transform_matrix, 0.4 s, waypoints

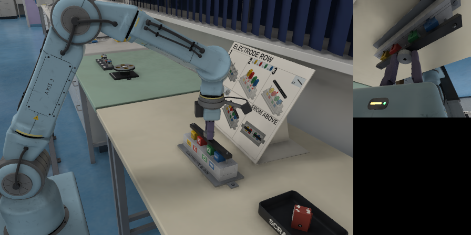R 535 -117 97, 0 0 -100, -39 -92 0, 28. Base. Camera 153 -728 484, 38 82 -43, 91 -42 -1
matrix: 0.922 -0.387 0.002 0.535 -0.387 -0.922 0.003 -0.117 0.001 -0.003 -1.000 0.097; gripper: 0.028
base: 0.000 0.000 0.000

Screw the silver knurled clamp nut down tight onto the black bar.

matrix: 0.885 -0.465 -0.004 0.532 -0.465 -0.885 0.006 -0.118 -0.007 -0.003 -1.000 0.096; gripper: 0.000
